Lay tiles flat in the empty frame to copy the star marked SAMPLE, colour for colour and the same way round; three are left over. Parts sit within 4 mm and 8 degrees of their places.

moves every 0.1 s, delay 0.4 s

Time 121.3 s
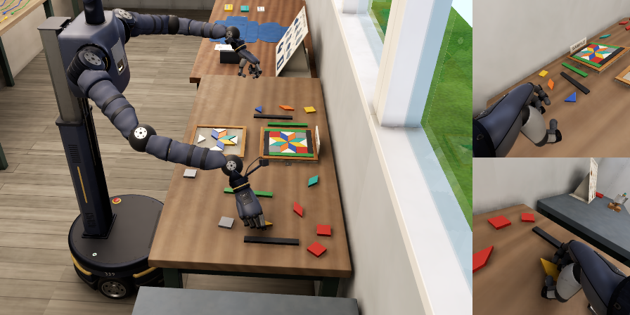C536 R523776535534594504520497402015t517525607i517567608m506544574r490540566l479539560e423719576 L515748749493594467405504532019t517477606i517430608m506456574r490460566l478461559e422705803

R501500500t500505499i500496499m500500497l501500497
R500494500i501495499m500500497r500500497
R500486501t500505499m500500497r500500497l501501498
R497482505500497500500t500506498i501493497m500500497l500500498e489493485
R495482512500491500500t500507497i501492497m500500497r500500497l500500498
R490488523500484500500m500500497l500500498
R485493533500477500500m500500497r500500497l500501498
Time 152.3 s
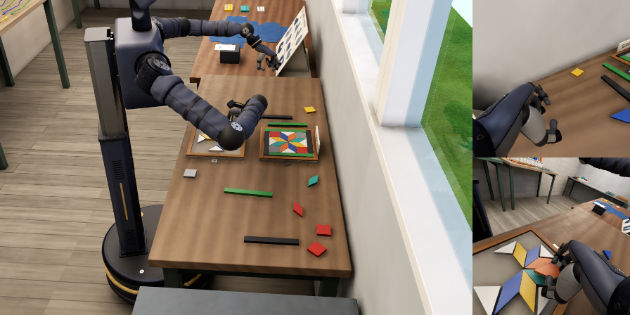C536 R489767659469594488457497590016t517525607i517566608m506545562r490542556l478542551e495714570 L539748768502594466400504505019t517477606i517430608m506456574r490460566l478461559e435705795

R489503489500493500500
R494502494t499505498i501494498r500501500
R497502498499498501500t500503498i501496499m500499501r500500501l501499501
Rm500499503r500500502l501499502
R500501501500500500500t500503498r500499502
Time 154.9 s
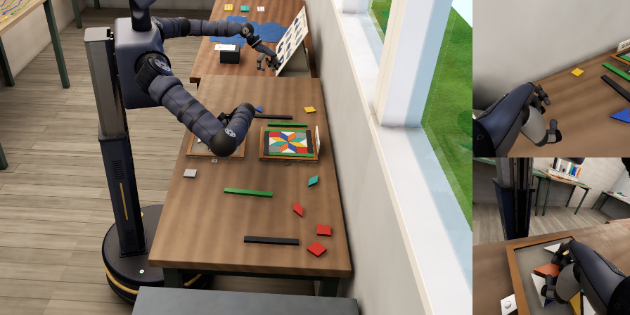C536 R476772646471594481435495576015t518526606i518567609m506545565r490542558l478541553e490715564 L539748768502594466400504505019t517477606i517430608m506456574r490460566l478461559e435705795

Rt499503499i501496498
Rt500501500i501500500
Rt500498500i500502500
Rt500496500i500503500
Rt499495501i499504500
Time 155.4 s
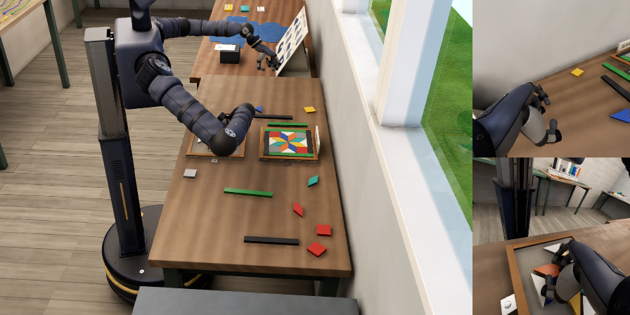C536 R476772646471594481435495576015t518526606i517567608m506545563r490543556l478541551e490715564 L539748768502594466400504505019t517477606i517430608m506456574r490460566l478461559e435705795

Rt499495501i499504500
hold
Rt499496501
R500498499t499497500
R500491499t499497500e503491497
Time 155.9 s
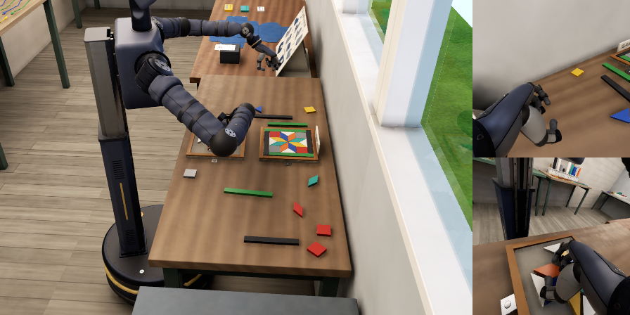C536 R476772647471594481435495576020t518523606i517571609m506545563r490543556l478541551e490715564 L539748768502594466400504505019t517477606i517430608m506456574r490460566l478461559e435705795

R503487498500503500500t499500500m500499503r500499502l500500501
R508487496500506500500t500502500i500500499m500500506r500497504l501497503
R518490490500513500500t500502500m500499507r500498506l501498505
R528493483500520500500m500500506r500499504l500499503
R536495478500527500500m500500505r500500502l500500502
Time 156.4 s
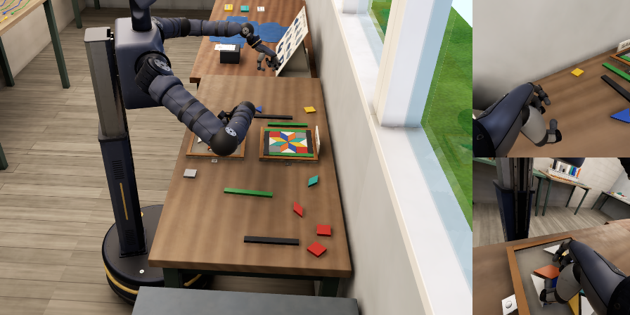C536 R477768646471594481437495577024t517519606i517573609m506544564r490543557l478541551e491713563 L539748768502594466400504505019t517477606i517430608m506456574r490460566l478461559e435705795

R542495475500531500500r500500502l500500502
R545496473500532500500m500500502
R545498473500533500500r500500502
R544499474500533500500r500500502l501500502
R544499474500533500500r500500502
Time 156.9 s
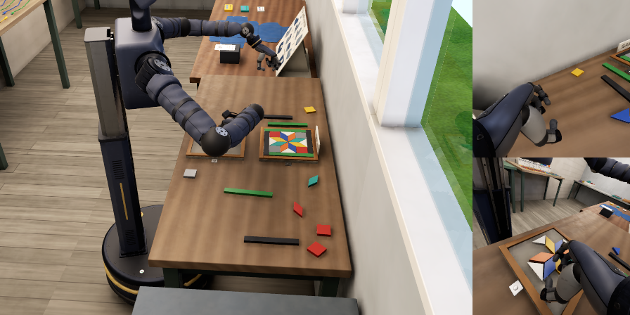C536 R492764638466594494471496596022t517521606i517573608m506544573r490541562l478539556e482706550 L539748768502594466400504505019t517477606i517430608m506456574r490460566l478461559e435705795

R544500473499533500500
R544501473499533499500l500500501e487485489
R544502473500533499500e489487491
R544503474500533499500e491490493
R543505474500533500500e495493496
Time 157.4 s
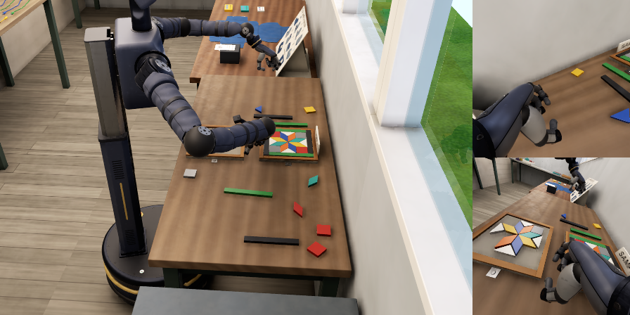C536 R516762624468594514531496595022t517521606i517573608m506544574r490541565l479539559e472699541 L539748768502594466400504505019t517477606i517430608m506456574r490460566l478461559e435705795

R543505474499533500500
R543506475499533500500
R543507475500533499500
R543508475500533499500
R543508476499534500500
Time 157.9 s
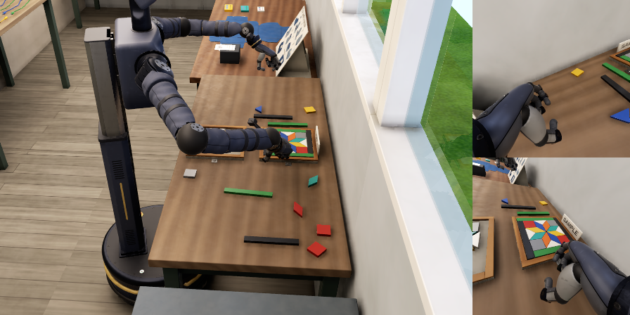C536 R540763610482594530580497560022t517521606i517573608m506544574r490541566l479539559e469695538 L539748768502594466400504505019t517477606i517430608m506456574r490460566l478461559e435705795

R541509478499532500500
R536509481499527499500
R528508485499521499500
R519506490499515500500
R512504495499509500500
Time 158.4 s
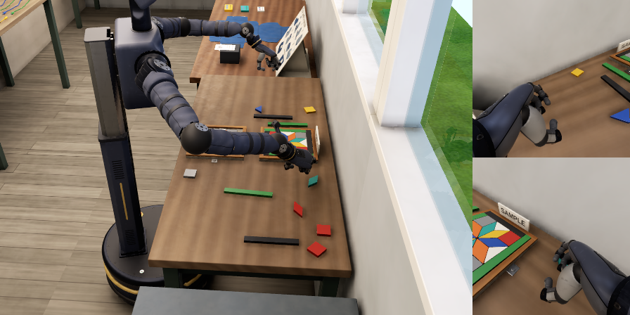C536 R563767597501594535600497504022t517521606i517573608m506544574r490541566l479539559e473697541 L539748768502594466400504505019t517477606i517430608m506456574r490460566l478461559e435705795

R506503498499505500500
R502502499
hold
hold
hold
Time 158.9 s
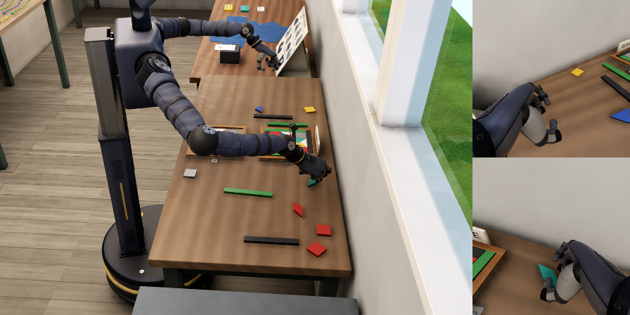C536 R573769592510594533598497479022t517521606i517573608m506544574r490541566l479539559e477701545 L539748768502594466400504505019t517477606i517430608m506456574r490460566l478461559e435705795

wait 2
R499507501
R499512501
R499515501
R499514501
R499511501
R500507500
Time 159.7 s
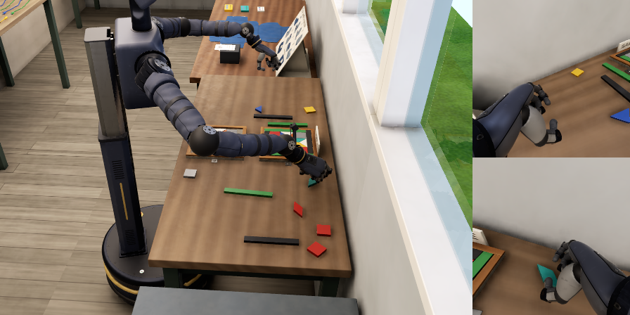C536 R573771592510594533598497479022t517521606i517573608m506544574r490541566l479539559e477702545 L539748768502594466400504505019t517477606i517430608m506456574r490460566l478461559e435705795

R500504499
hold
R500502500
hold
hold
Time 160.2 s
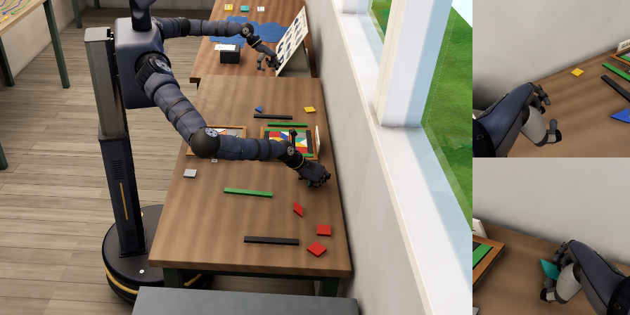C536 R573776593510594533598497479022t517521606i517573608m506544574r490541566l479539559e477704546 L539748768502594466400504505019t517477606i517430608m506456574r490460566l478461559e435705795

hold
Rt500505500i500495500
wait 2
Ri500495500
Rt500497500i501497500
Rt500499499i500498499
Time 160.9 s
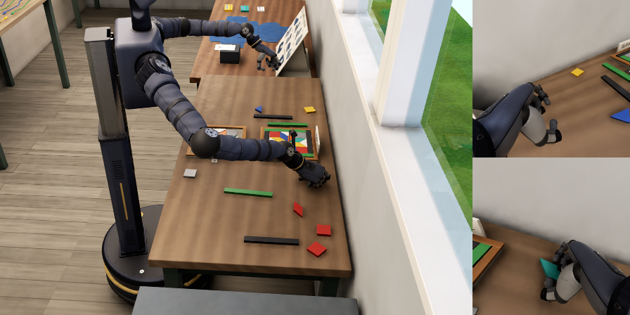C536 R573776592510594532598497479017t517524606i517569608m506544574r490541566l479539559e478704546 L539748768502594466400504505019t517477606i517430608m506456574r490460566l478461559e435705795

R500501500t500503499i501497498m500500497r500500498l500500498
Rt500505498i500497498r500500497l501500497
R500497500t501505499i501496499m500500497
R500489500t501506498i501494498m500500497r500500497l501501497
R497483501500498499500m500500497r500500497
R491481504500494499500i501493498m500500497l500500498
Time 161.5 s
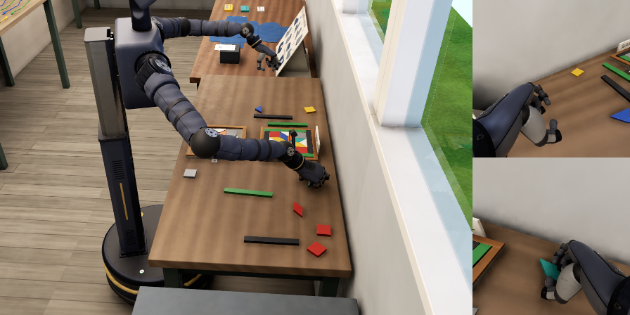C536 R573776592510594532598497479015t517525606i518566607m506544572r490541565l479539558e478704546 L539748768502594466400504505019t517477606i517430608m506456574r490460566l478461559e435705795

R482485510500487500500m500500497r500500497l500500498
R472490517500479501500
R463494522501473500500t500506498m500500497r500501497l500501498
R457497525501469500500i501492497m500500497l500501498
R454498527500467500500
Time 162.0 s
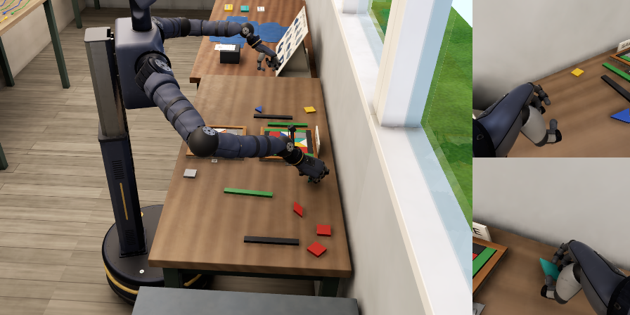C536 R570769594509594533599496485015t518526607i518567608m506544568r490541560l479540555e475700543 L539748768502594466400504505019t517477606i517430608m506456574r490460566l478461559e435705795

R453498528500466500500m500501498r499501498l500501499
R453499529501466501500
R453500529501466501500e499498499
R453501529500465501500
R453501529500465500500
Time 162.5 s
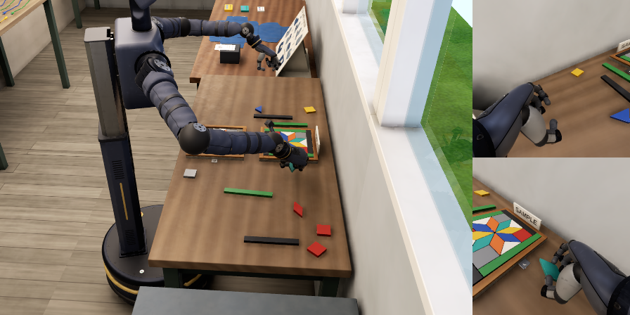C536 R548766606491594532593496536015t518526607i517567608m506544564r491541557l479541552e469695538 L539748768502594466400504505019t517477606i517430608m506456574r490460566l478461559e435705795

R452502530501466501500
R452502529501466501500
R452503529500466501500
R452503530500466501500
R452504530500466500500e521511517
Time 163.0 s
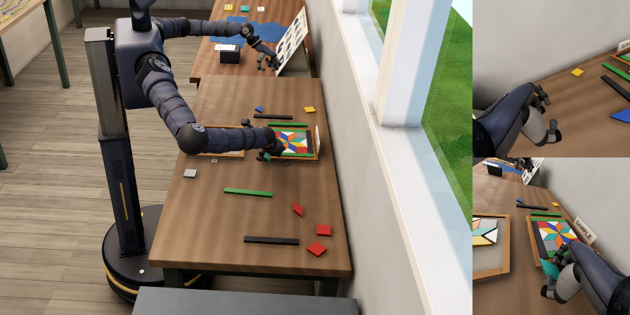C536 R523765621474594521555496584015t518526607i517567608m506545563r490542556l478541551e470697539 L539748768502594466400504505019t517477606i517430608m506456574r490460566l478461559e435705795

R452504529500466500500
R452505529500467501500
R452505529500467501500
R455505527500469500500
R461505524500473500500
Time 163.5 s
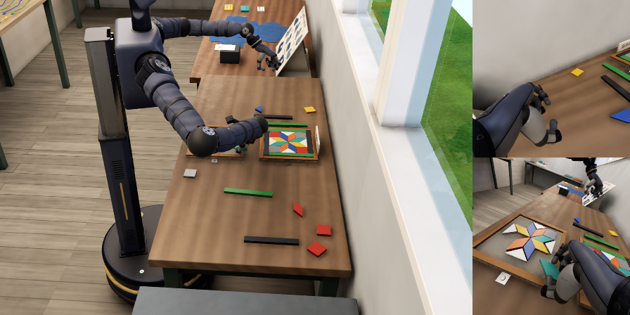C536 R497766636466594502495496600015t518526607i517567608m506545563r490542556l478541551e479703547 L539748768502594466400504505019t517477606i517430608m506456574r490460566l478461559e435705795

R469505518500479500500
R478503512500486500500e514505521
R487502507500492500500
R494502504500496500500
R498501502500498501500
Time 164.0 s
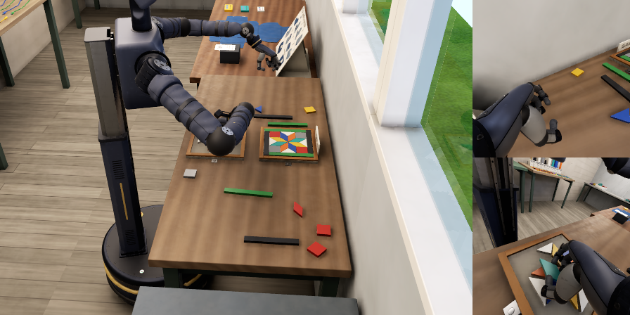C536 R474769649470594483444496582015t518526607i517567608m506545563r490542556l478541551e491713564 L539748768502594466400504505019t517477606i517430608m506456574r490460566l478461559e435705795

R499501500
hold
hold
hold
hold
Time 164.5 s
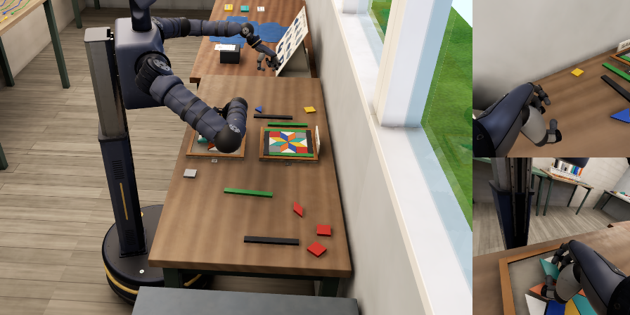C536 R469769652472594480434496575015t518526607i517567608m506545563r490542556l478541551e494714568 L539748768502594466400504505019t517477606i517430608m506456574r490460566l478461559e435705795

R500503501500499499500t499506497r500501500
R500505502
R500506501
R500506500
hold
R500503500
R502502500
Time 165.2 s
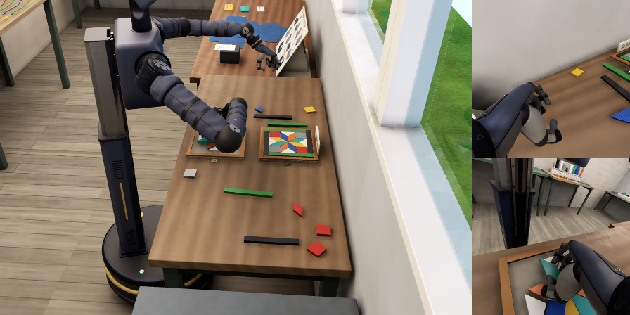C536 R469770652472594479434497575015t517526607i517567609m506545563r490543556l478541551e494715569 L539748768502594466400504505019t517477606i517430608m506456574r490460566l478461559e435705795

R503501501
R503501501
R503501500
R502501500
hold
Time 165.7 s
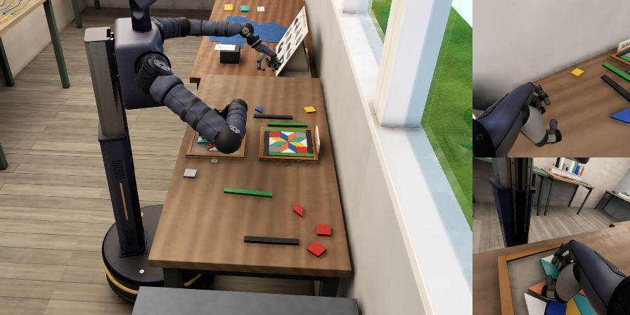C536 R470772652473594479434497575015t517526607i517567609m506545563r490543556l478541551e494715569 L539748768502594466400504505019t517477606i517430608m506456574r490460566l478461559e435705795

hold
Rt500503499i501496498
Rt500500499i500499500
Rt500498500i500502500
Rt500497500i500503500
Rt499495500i499506499m500500501
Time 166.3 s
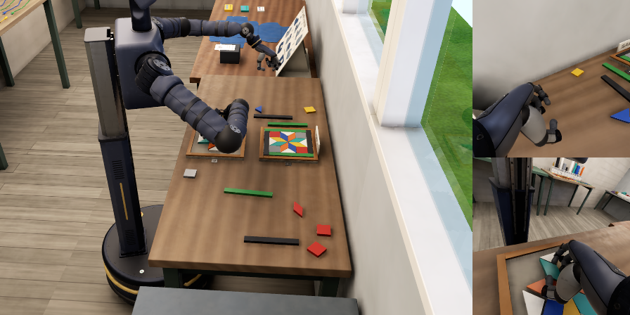C536 R471772652473594479434497575015t517526607i517567609m506545563r490543556l478541551e494715569 L539748768502594466400504505019t517477606i517430608m506456574r490460566l478461559e435705795

Rt498490502i498511500m500499505r500498504l500499504
Rt499492501m500498507r500499504l500499503
Rt498494501i499506500m500498508r500498507l501498506
Rm500500506
Rm500501504r500499505l501499504
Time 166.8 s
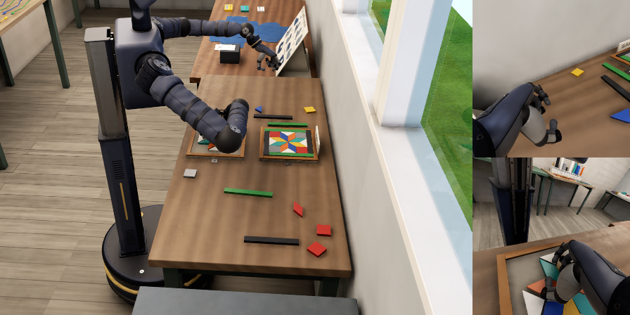C536 R471772652473594480434497575023t516520607i516573608m506545564r490542557l478541552e494715569 L539748768502594466400504505019t517477606i517430608m506456574r490460566l478461559e435705795

R500499499t499498500r500500502l500500502
R500492499r500500502
R499486496500498500500t500499500m500500501l500500501
R497485490500496500500t501501500
R493487479500491500500
